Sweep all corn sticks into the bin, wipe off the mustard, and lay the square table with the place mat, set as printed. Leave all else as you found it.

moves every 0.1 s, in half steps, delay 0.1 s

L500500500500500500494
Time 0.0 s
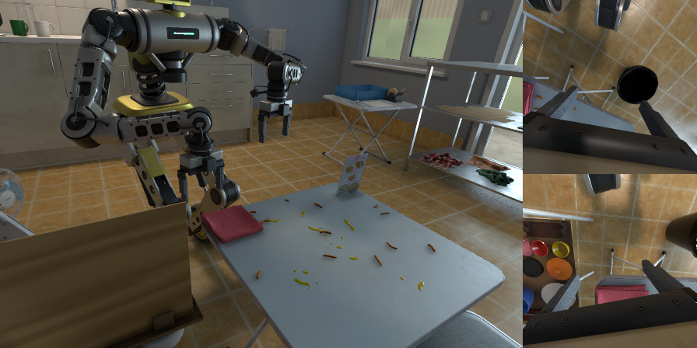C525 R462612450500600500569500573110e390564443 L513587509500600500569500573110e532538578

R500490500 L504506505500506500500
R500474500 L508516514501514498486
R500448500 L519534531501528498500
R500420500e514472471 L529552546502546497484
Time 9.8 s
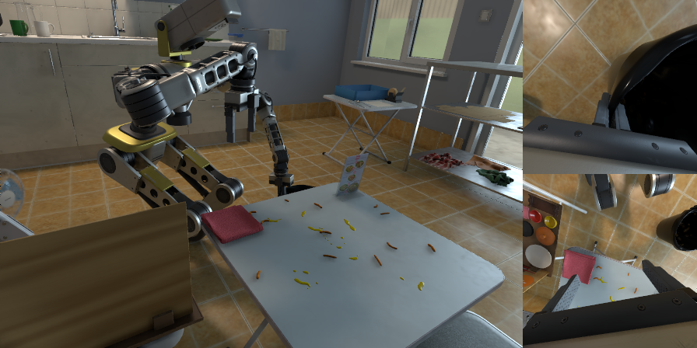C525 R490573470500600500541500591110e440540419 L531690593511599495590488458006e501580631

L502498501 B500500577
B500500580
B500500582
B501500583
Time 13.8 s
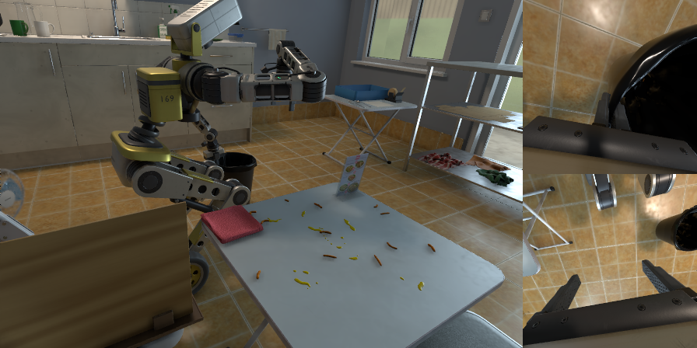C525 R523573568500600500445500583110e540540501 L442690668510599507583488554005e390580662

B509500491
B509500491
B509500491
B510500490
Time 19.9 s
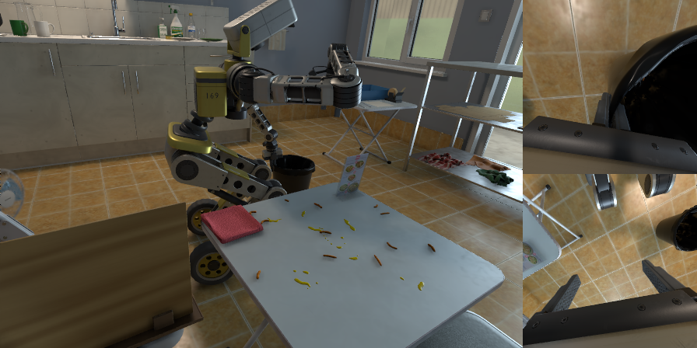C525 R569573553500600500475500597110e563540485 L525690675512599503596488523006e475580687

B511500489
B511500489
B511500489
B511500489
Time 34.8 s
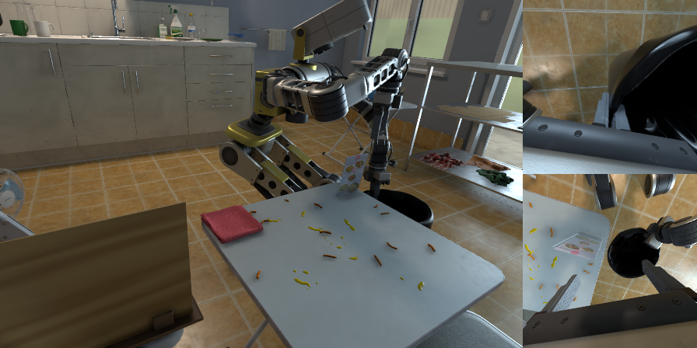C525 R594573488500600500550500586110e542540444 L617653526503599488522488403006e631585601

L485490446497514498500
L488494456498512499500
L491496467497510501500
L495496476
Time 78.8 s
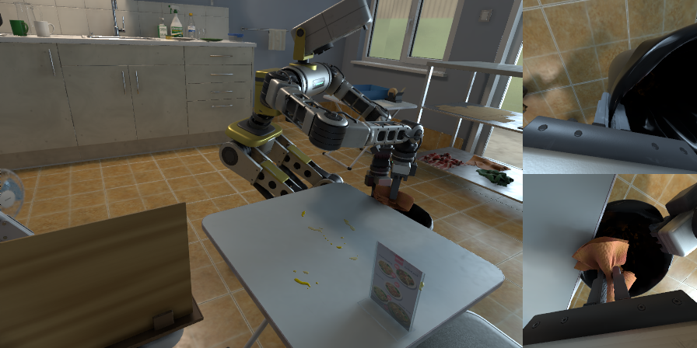C525 R611621475500600500538500593012e545560446 L613651510501599488508488401006e629584586

hold
hold
hold
hold
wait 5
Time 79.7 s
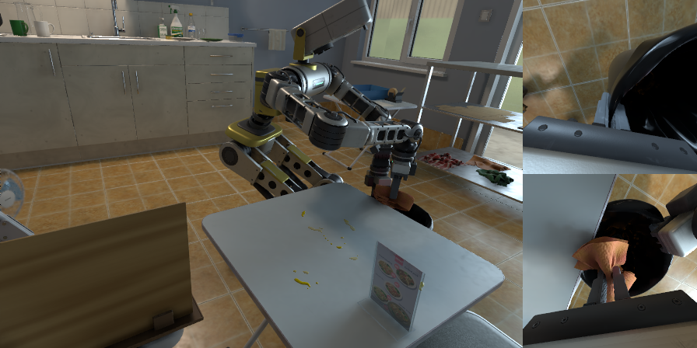C525 R611621475500600500537500593012e545560446 L613651510501599488508488401006e629584586

hold
hold
hold
hold
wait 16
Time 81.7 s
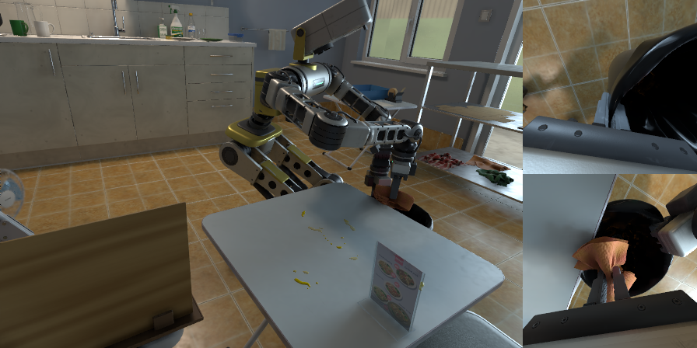C525 R611621475500600500537500593012e545560446 L613651510501599488508488401006e629584586

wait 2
R500484500
R500464500
R500444500
R497436498
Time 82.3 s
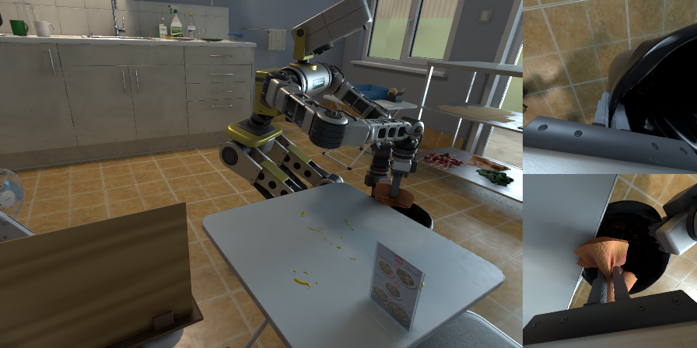C525 R611618475500600500537500593012e545558446 L613651510501599488508488401006e629584586

R480450487500504500500
R457472474500508500500
R430484457500514500500
R412488444502518501500
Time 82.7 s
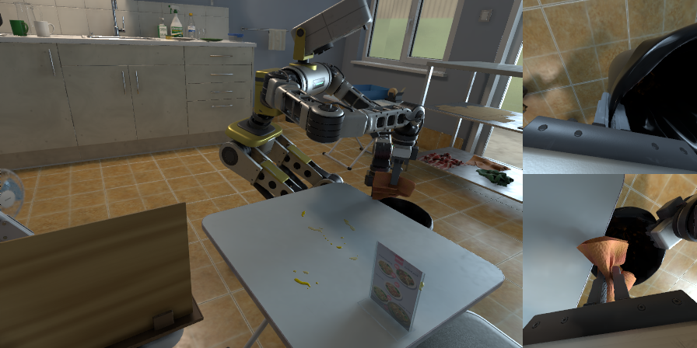C525 R606607472501600500540500592012e540554443 L613651510501599488508488401006e629584586

R399494435501520503500
R396500433499520502500e384484486
R398504436500520500500e386480496
R409508442500520500500
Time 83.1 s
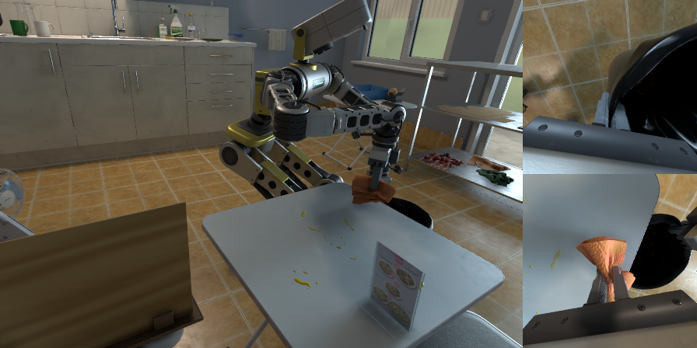C525 R585605459500600500552500585012e516552438 L613651510501599488508488401006e629584586

R432516458499516502500
R457522474499510502500
R480546487
R494566494
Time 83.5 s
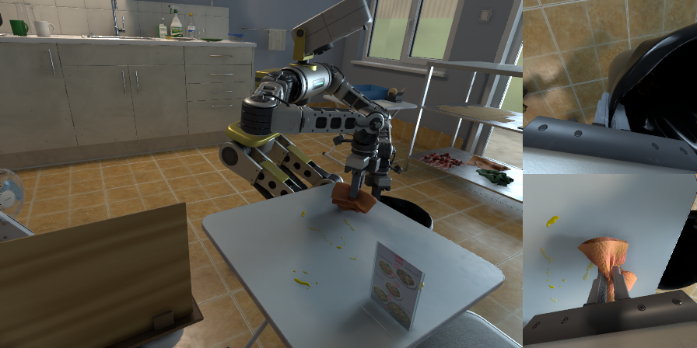C525 R571608450500600500561500579012e499550439 L613651510501599488508488401006e629584586

R497560494
R490538485
R472520464500502500500
R452516439
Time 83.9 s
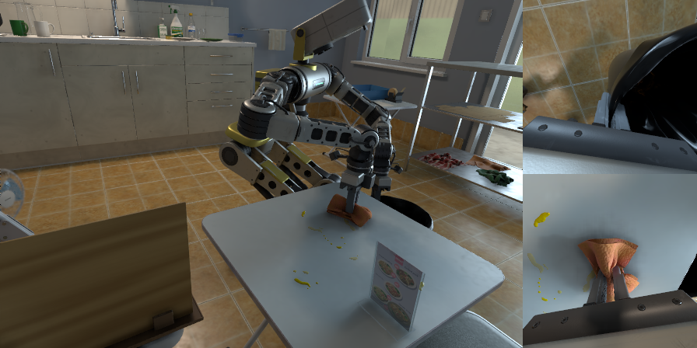C525 R569619447500600500562500579012e498552440 L613651510501599488508488401006e629584586

R438514422501504503500
R431514414
R428514412
R428514412498502503500
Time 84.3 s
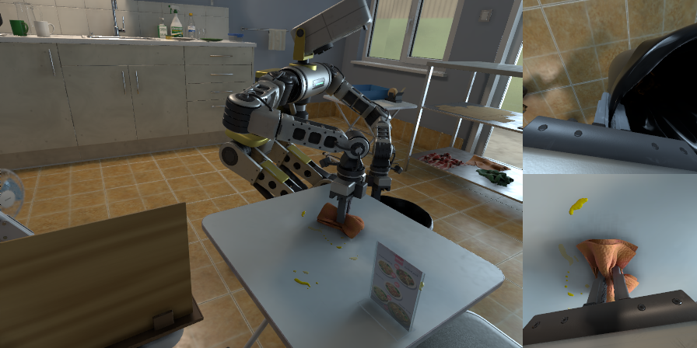C525 R558619432501600500563499578012e488549442 L613651510501599488508488401006e629584586

R429514410499504502500
R429514410
R429514410
R432514412500504504500
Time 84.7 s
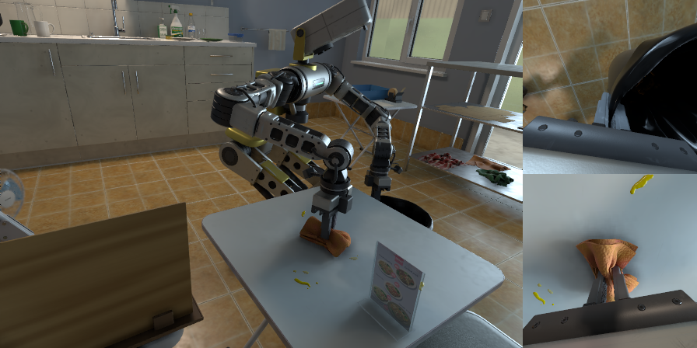C525 R546619416502600500564499577012e481547445 L613651511501599488508488401006e629584586

R442514406
R456514402
R469514400499502502500
R478514403e569520474
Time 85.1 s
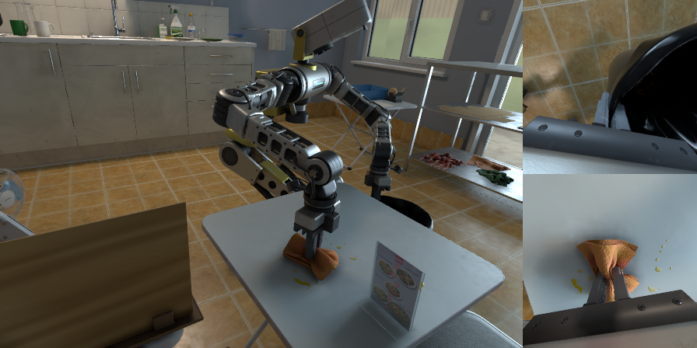C525 R533619394501600501565499576012e484548444 L613651511501599488508488401006e629584586

R486514426e564514480
R489512457
R485512503498502503500
R482514540
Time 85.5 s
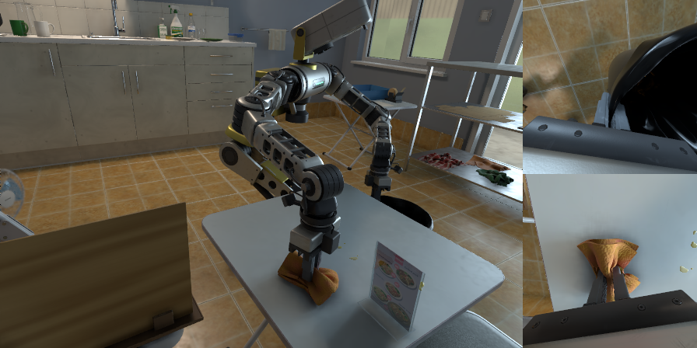C525 R530619378501600500566499576012e495551440 L613651510501599488508488401006e629584586

R479514559
R482514557503502499500
R491514525
R501512487
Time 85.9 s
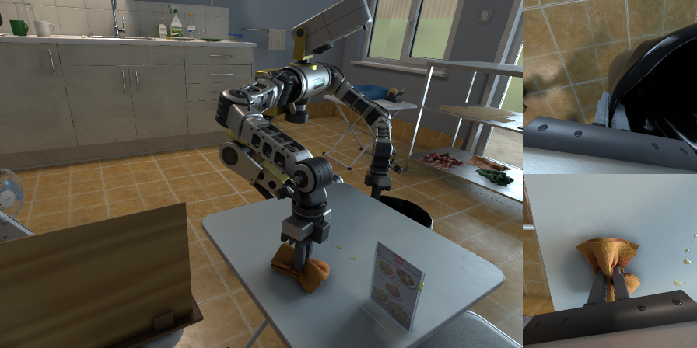C525 R526619387501600498566501575012e483548444 L613651510501599488508488401006e629584586

R508512449
R511514426501502503500
R514514442
R517512473
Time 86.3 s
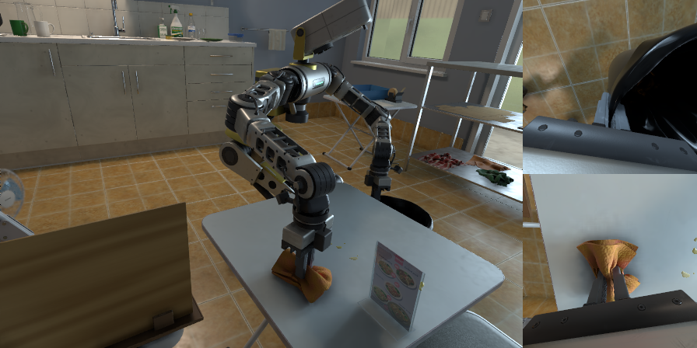C525 R527619379501600500567499574012e493551441 L613651511501599488508488401006e629584586

R529512514497502501500
R542512551
R555512579
R559514592503502499500
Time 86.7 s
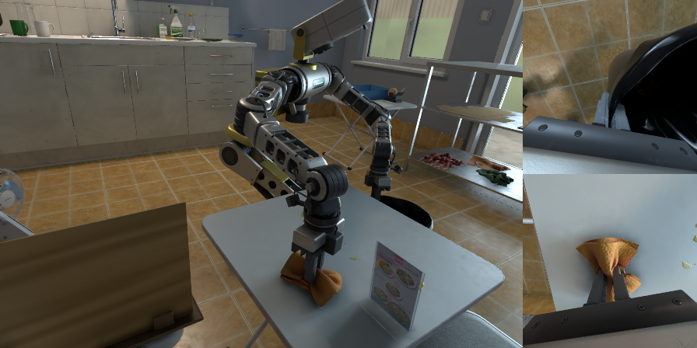C525 R532619380499600498568502573012e495551440 L613651510501599488508488401006e629584586

R560514598
R560512598504502500500
R562512599504502500500
R560514598
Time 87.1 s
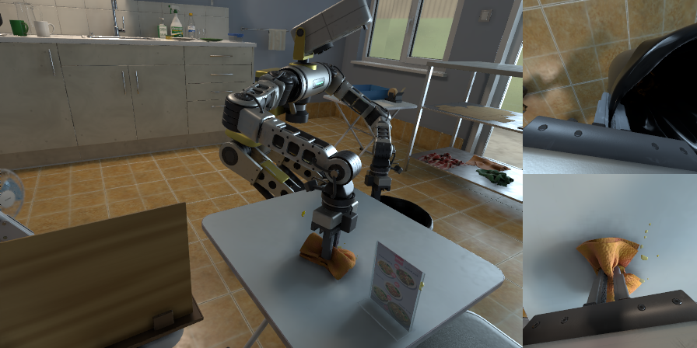C525 R545619399500600498569502573012e488550442 L613651510501599488508488401006e629584586

R560514598503502499500
R562512599e520504493
R560512598504502500500e531502490
R558514594504504500500e535508490
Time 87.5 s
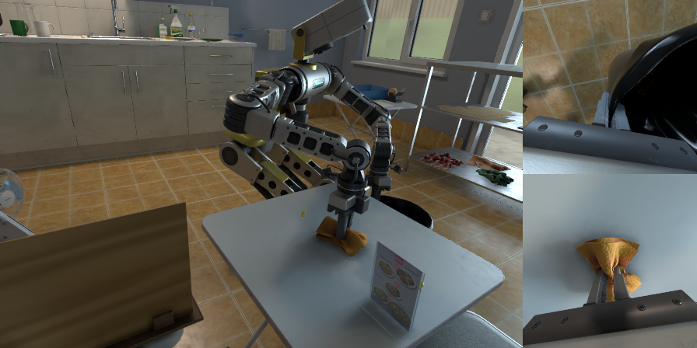C525 R557619418500600498570501572012e490550442 L613651510501599488508488401006e629584586

R546512578
R533512555
R525514512
R522512469
